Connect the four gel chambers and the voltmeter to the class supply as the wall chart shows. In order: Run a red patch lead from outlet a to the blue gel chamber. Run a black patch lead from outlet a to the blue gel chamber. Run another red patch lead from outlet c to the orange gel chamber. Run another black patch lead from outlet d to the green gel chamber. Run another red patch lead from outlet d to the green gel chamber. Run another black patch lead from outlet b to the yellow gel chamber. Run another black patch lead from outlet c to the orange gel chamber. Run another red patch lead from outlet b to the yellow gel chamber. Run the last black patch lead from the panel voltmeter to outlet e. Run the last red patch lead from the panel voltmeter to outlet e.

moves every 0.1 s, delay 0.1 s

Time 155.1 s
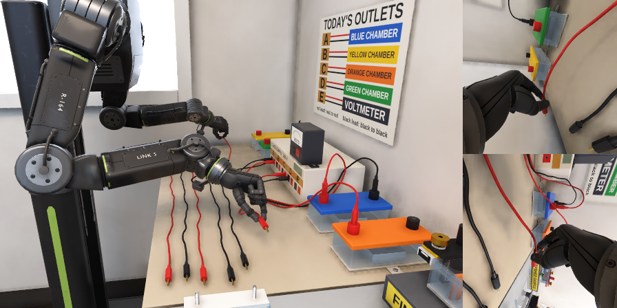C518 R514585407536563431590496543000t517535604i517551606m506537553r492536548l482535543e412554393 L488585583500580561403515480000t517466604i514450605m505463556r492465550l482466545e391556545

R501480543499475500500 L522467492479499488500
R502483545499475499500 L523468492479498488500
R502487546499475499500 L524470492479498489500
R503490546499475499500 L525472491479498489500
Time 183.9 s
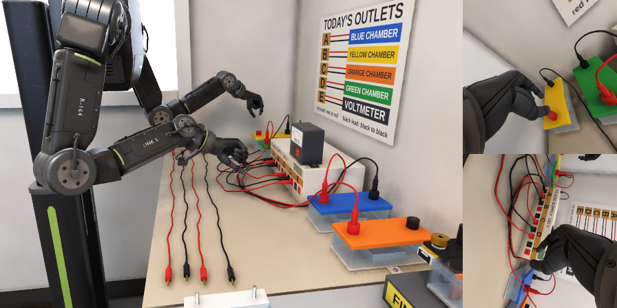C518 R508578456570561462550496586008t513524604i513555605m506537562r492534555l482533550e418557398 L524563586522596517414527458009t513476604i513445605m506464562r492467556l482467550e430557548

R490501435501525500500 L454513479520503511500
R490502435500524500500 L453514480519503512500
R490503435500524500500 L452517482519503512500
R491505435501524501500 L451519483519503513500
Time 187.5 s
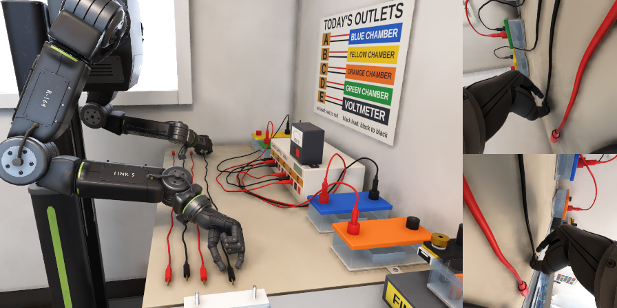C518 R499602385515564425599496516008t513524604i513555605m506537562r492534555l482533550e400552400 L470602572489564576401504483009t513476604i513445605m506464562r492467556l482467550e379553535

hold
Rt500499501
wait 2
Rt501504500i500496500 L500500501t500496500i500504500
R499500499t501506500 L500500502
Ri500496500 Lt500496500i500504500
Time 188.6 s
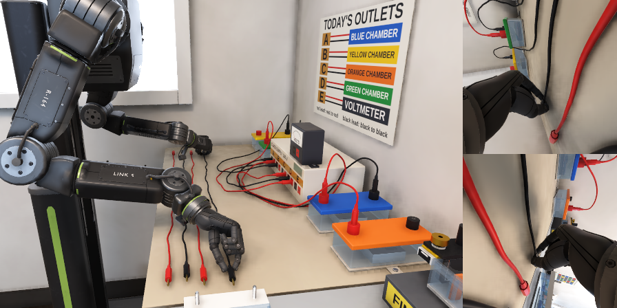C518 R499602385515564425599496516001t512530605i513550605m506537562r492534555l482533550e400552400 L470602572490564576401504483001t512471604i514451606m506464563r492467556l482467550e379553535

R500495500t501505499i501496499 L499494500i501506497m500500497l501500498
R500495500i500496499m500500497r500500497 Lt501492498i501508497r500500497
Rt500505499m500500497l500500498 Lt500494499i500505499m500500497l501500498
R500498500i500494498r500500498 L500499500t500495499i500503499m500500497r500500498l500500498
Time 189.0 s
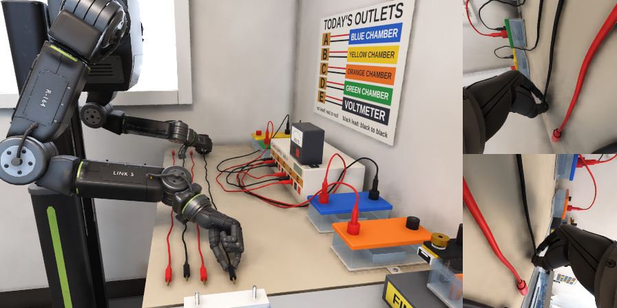C518 R499601385515565425599496516000t513532604i514549605m506537559r492533553l482533548e399552400 L470601572490564576401504484000t513470604i514453605m506464560r492467554l482467548e379553535

Rt500506498i501494498m500500498r500501498l501501498 Lt500496499i501504499r500500498l500500498
Rm500500498 Lm500500498
Ri501494498 Lm500499499r500499499l500499499
Rt506511496i502495498r500500499l500500499
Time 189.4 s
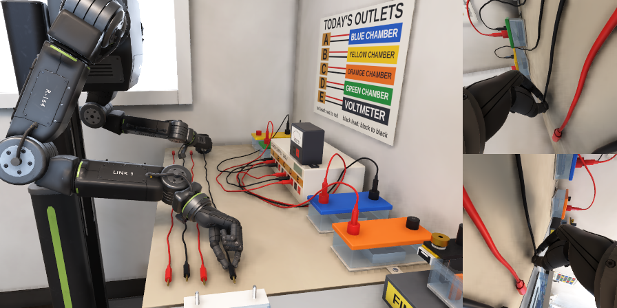C518 R499601385515564425599496516000t512532604i513549605m506537556r492534551l482534546e399552400 L470601572490564576401504483000t513470604i514452605m506464557r492467551l482467546e379553535

Rt506512496
hold
Rt503508497i501493498
Ri500492498
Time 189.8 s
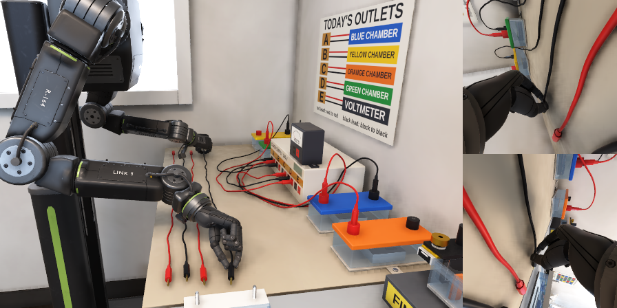C518 R499601385515564425599496516000t517535604i515551605m506537556r492534550l482534545e399552400 L470601572490564576401504483000t513470604i514452605m506463556r492466551l482466546e379553535

Rt500506498
hold
hold
hold
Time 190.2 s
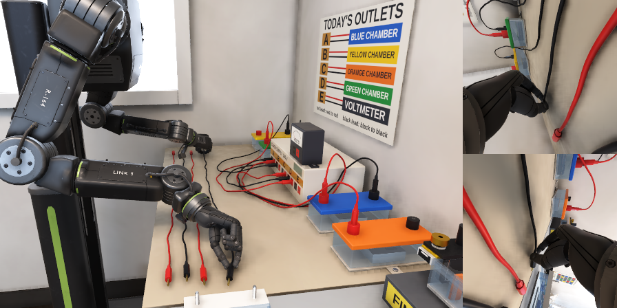C518 R499601385515564425599496516000t518534604i514550606m506537556r492534550l482534545e399552400 L470601572490564576401504483000t513470604i514452605m506463556r492466551l482466546e379553535

hold
Lt506490497i502505498r499499499
hold
hold
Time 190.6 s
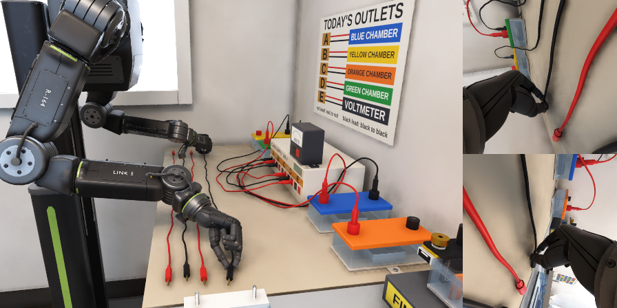C518 R499601385515564425599496516000t518534604i514550606m506537556r492534550l482534545e399552400 L470601572490564576401504483000t514469604i514452605m506463556r492466551l482466546e379553535

Lt502493498i500507498
Lt500494498
Lt499494498
hold
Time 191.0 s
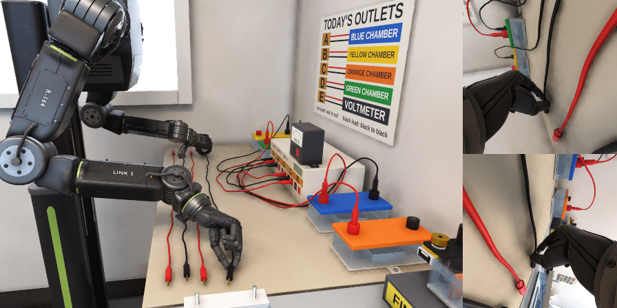C518 R499601385515564425599496516000t518534604i514550606m506537556r492534550l482534545e399552400 L470601572490564576401504483000t517468604i515451606m506463556r491465550l482466546e379553535

hold
hold
R503485500502501499500 L502485496500503500500
R507469499505501497500 L505470491501507501500
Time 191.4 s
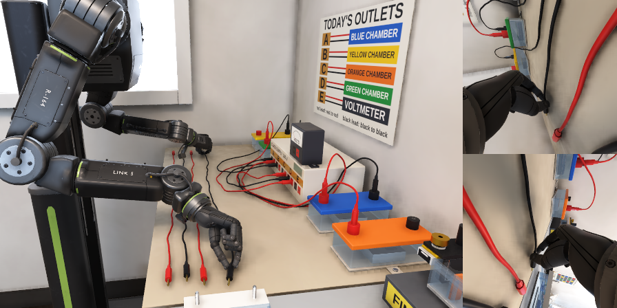C518 R499601385515564425599496516000t518534604i514550606m506537556r492534550l482534545e399552400 L470601572490564576401504483000t517468604i515451606m506463556r491465550l482466546e379553535

R515454499511502494500 L510459481501514501500e492492518
R523447499515502492500t499507498 L515456472501519502500e494492522
R530444500518502490500 L521460464502522502500e500495523
R535445500520502489500 L524466459502524502500
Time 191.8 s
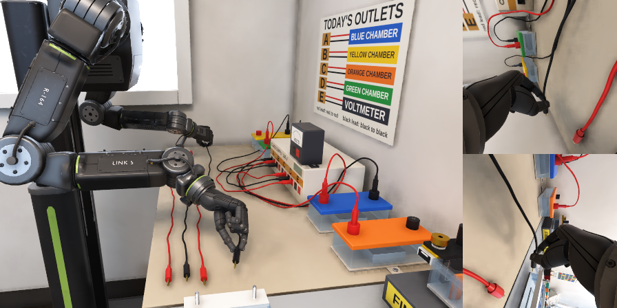C518 R503589385517571431599489513000t518534604i514550606m506537556r492534550l482534545e401551396 L473590567499563577400503496000t517468604i515451606m506463556r491465550l482466546e377551539

R539448500520502489500e533503480 L526473456502525502500
R541450500520502489500e538504481 L527478454501525502500
R543453501520501490500 L527482454501525502500
R545455501521501490500 L527486454500525501500
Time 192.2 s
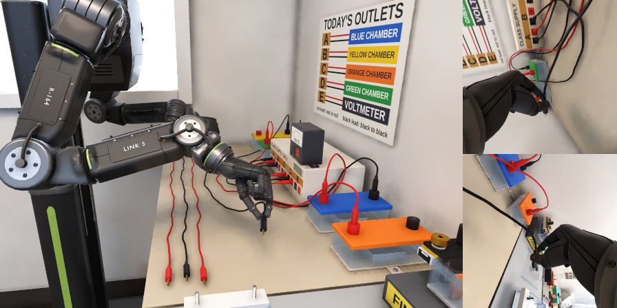C518 R516572386524582448597475507000t517534604i514550606m506537556r492534550l482534545e411552389 L482580553518562577403500523000t516468604i515451606m506463556r491465550l482466546e380551546

R547458502521500491500 L527489455500525501500
R549460502522500491500 L526492456500525501500
R551463503522500492500 L526495457500525500500
R552467504522500493500 L526497458499525500500
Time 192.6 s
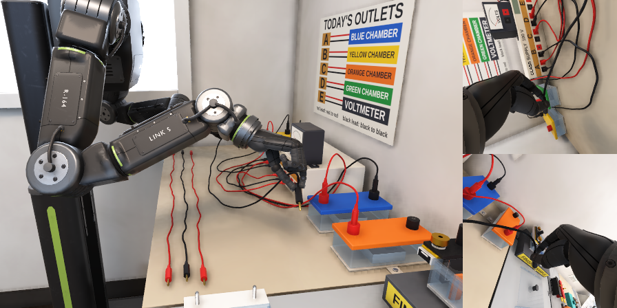C518 R531558387533589469594465499000t517534604i514550606m506537556r492534550l482534545e427553386 L491575538537562569413498549000t517468604i515451606m506463556r491465550l482466546e388553550

R555471505522500494500 L526499459499525500500
R557475506523499494500 L525501461499526500500
R558482507523499496500 L525504462499526499500
R559489508523499497500 L524506463499525499500
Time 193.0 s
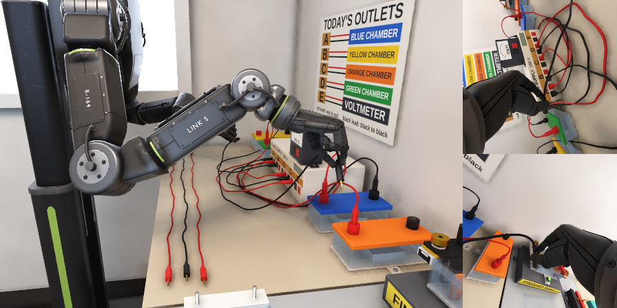C518 R550549389539592492591461489000t517534604i514550606m506537556r492534550l482534545e446552386 L501575524555562556430498571000t517468604i515451606m506463556r491465550l482466546e399554555

R559497509523500498500 L524509465499525499500
R558504511523500499500 L524511466499525499500
R556512512523500501500 L524514468499526499500
R553520512523501502500 L523517471499526498500
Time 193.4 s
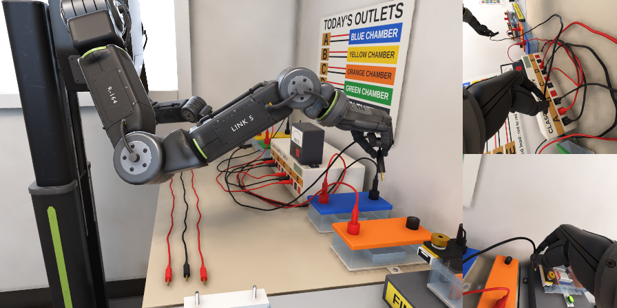C518 R570547393540590517591463479000t517534604i514550606m506537556r492534550l482534545e463548390 L509577511569561538453498588000t517468604i515451606m506463556r491465550l482466546e411553561

R548528511522501502500 L523522475499525498500
R541533510521502503500 L522525478499525498500
R531534508518502503500 L520527484500523498500
R522532506514502502500 L517527490500520498500
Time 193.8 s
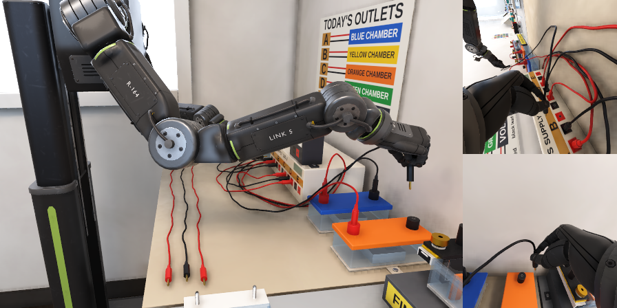C518 R586554397538584539592473471000t517534604i514550606m506537556r492534550l482534545e477542396 L517584501578560517480499598000t517468604i515451606m506463556r491465550l482466546e425549566

R513527504509501501500 L513524496500513499500
R507521502 L509519499
R503513501 L505512500
R501507501 L502507500
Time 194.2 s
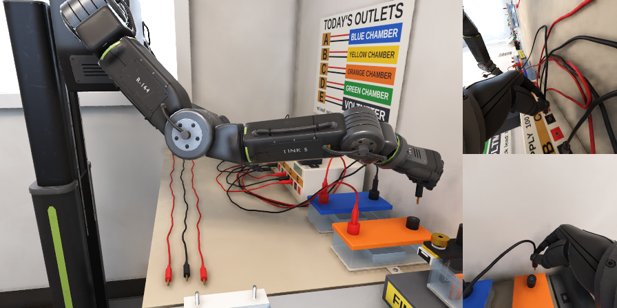C518 R593563399536579550592479466000t517534604i514550606m506537556r492534550l482534545e482538399 L523592498581558503497499600000t517468604i515451606m506463556r491465550l482466546e436545569

L501503500
hold
R499500501
hold
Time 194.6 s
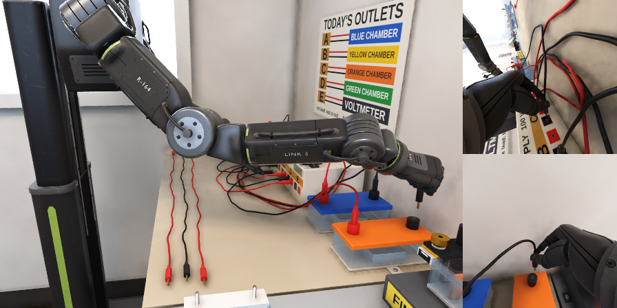C518 R593565399536579550592479466000t517534604i514550606m506537556r492534550l482534545e483538400 L523594498581559503498499600000t517468604i515451606m506463556r491465550l482466546e437544569

hold
hold
hold
R498499500
R497498500 L498499501
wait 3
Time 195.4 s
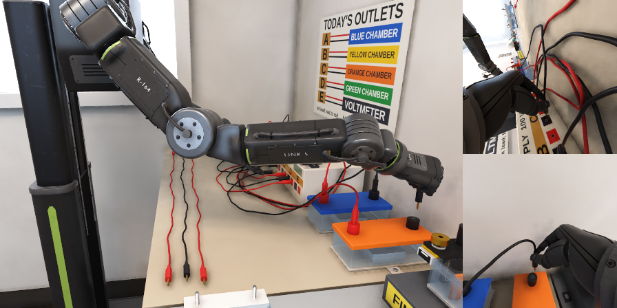C518 R593565399536579550592479466000t517534604i514550606m506537556r492534550l482534545e483538400 L523594498581559503498499600000t517468604i515451606m506463556r491465550l482466546e437544569

R499499501
hold
R499500501
R498506501503500502500 L503499501500503499500
R498512500506500503500 L507499503500505499500
R499513500506500503500 L509499504
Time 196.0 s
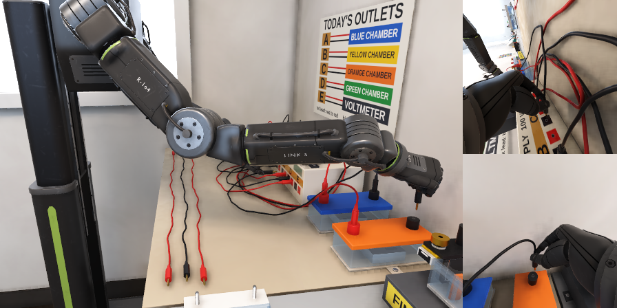C518 R593566399536578551592481466000t517534604i514550606m506537556r492534550l482534545e483538400 L524594498581558501499499600000t517468604i515451606m506463556r491465550l482466546e437544569

R499511500 L508500504
R499507500 L506499502
R498506500 L505499501
R498505501 L505499501
